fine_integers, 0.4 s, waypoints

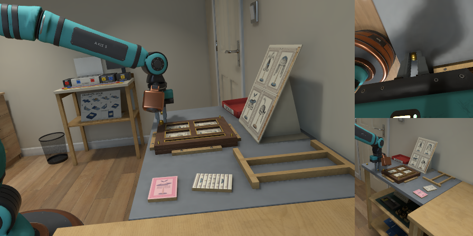R 587 308 14, 0 0 -100, 99 15 0, 15. Camera 801 -584 293, -16 95 -28, 99 14 -11
58676,30774,1370,20440,23823,26,1458

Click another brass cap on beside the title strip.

59077,28829,6117,20434,23819,48,669
